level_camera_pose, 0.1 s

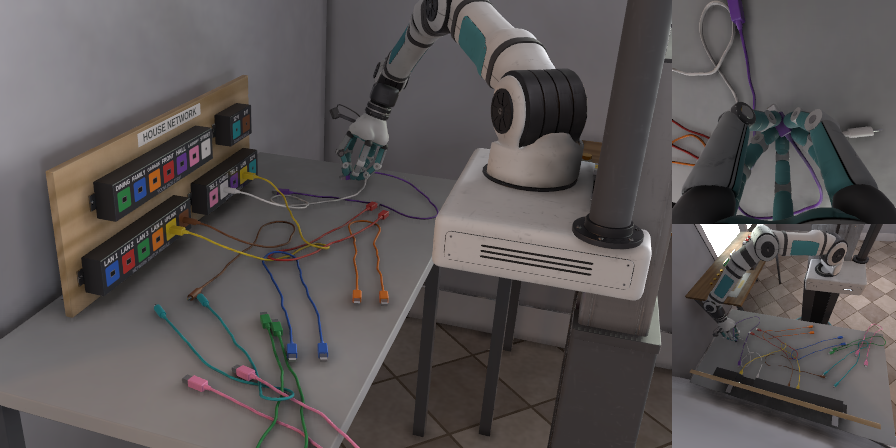R 61 658 1750, -32 94 -11, 89 34 30, 17, tips 0 -20 145, 13 -5 146, 9 12 145, -10 11 145, -12 -4 146. Base. Camera 707, 1 41 91, 100 -3 0
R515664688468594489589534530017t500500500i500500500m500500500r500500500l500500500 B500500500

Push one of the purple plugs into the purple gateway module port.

R515657688467594489589535530018t500526482i461513464m477470468r524471467l538513463
